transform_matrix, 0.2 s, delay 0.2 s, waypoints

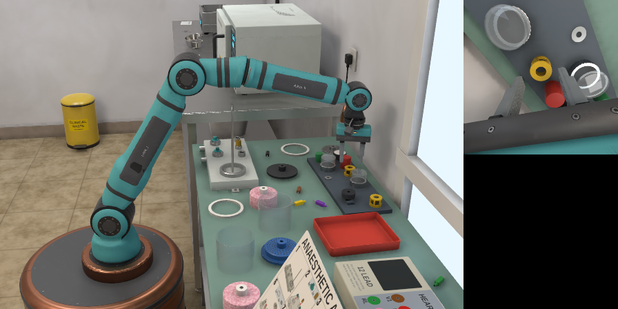R 891 97 74, 0 0 -100, -100 6 0, 52. Base. Camera 685 -1605 849, -11 90 -41, 99 11 -1
matrix: -0.060 -0.998 -0.002 0.891 -0.998 0.060 -0.001 0.097 0.001 0.002 -1.000 0.074; gripper: 0.052
base: 0.000 0.000 0.000

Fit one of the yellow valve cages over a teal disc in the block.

matrix: -0.061 -0.998 -0.002 0.891 -0.998 0.061 -0.001 0.096 0.001 0.002 -1.000 0.043
